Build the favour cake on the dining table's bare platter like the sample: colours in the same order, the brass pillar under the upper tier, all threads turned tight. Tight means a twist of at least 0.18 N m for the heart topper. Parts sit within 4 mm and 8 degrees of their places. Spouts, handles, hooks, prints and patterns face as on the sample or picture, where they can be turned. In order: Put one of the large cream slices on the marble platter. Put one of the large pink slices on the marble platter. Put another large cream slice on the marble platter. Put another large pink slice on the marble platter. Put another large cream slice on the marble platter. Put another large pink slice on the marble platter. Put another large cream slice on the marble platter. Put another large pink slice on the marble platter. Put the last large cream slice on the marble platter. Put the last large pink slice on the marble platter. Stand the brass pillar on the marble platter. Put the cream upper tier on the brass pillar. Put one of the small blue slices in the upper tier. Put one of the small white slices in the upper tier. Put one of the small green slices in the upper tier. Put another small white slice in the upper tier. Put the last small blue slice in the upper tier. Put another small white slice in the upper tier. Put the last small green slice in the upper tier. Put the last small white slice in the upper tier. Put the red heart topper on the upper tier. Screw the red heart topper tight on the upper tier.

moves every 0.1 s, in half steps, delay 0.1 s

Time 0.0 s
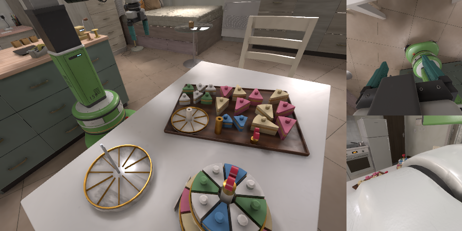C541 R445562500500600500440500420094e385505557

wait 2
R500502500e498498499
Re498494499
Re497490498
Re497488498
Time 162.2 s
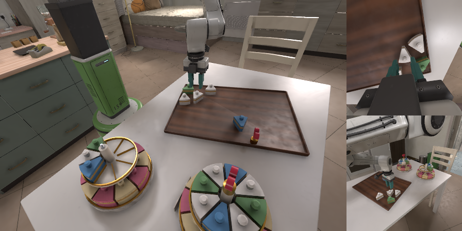C541 R515599412500600500410500544034e523501485

hold
hold
hold
hold
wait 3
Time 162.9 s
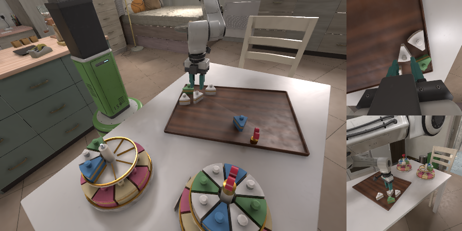C541 R516600413500600500411500545034e523502485

R499514497
R499528497
R498536499
R500534500500500500479
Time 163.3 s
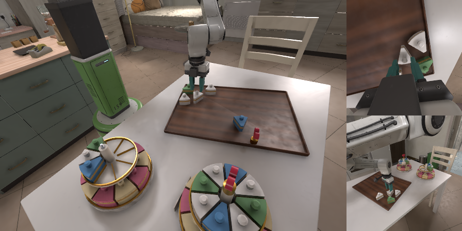C541 R516604413500600500411500545034e523504485

R500524500
R502514501
hold
hold
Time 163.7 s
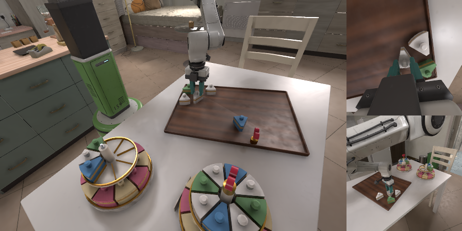C541 R516609413500600500411500545026e522508484

hold
hold
hold
R498500499500500500496
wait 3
R500488500
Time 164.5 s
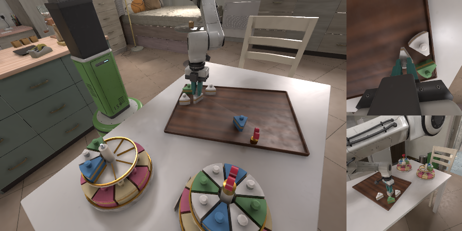C541 R516609412500600500411500545016e522508484

R500474500
R497454498
R491436492500498500500
R472430470500494500500
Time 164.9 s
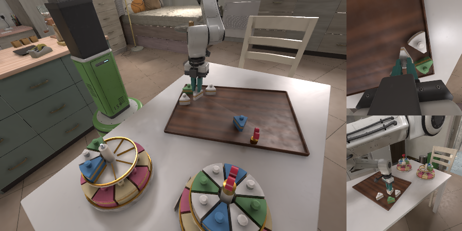C541 R515602412500600500411500545016e523504484

R453434448500490500500
R438448430502488501500
R432462424502486501500
R429474422500484500500
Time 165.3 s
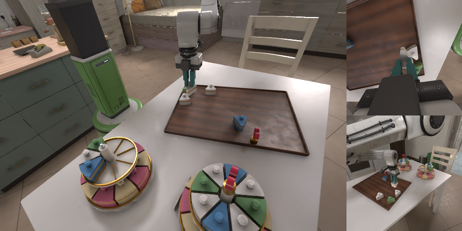C541 R505589400500600500408500538016e528504478

R427480421500484500500
R427482421500484500500
R429482419500484500500
R427480421500484500500
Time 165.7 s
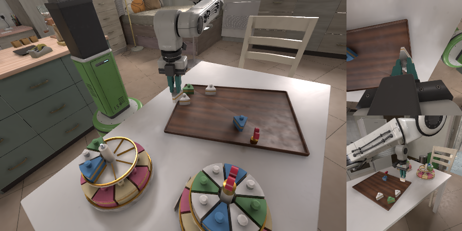C541 R488584382500600500403500525016e535522450

R427480421500486500500
R427482421500486500500e495534358
R429482419500484500500e498506350
R429480419498484499500e496484349
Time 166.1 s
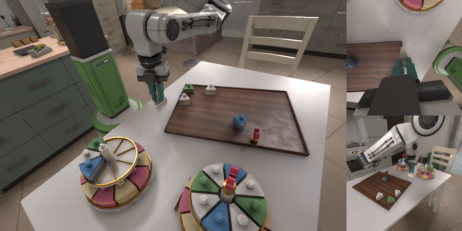C541 R473580365500600501401500514016e534530419

R427480421497484501500e484472353
R427480421499484502500e473472363
R427482421499484502500e456490378
R427482421500484500500
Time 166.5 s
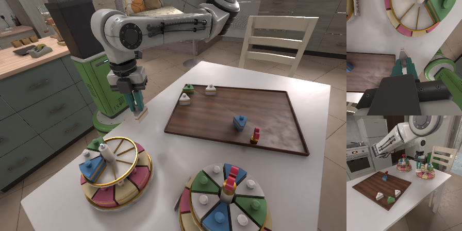C541 R457576348500600500400500502016e528525389

R429486422500486500500e443490398
R436492429499488502500e452470409
R448498441497488501500e459478432
R466504461
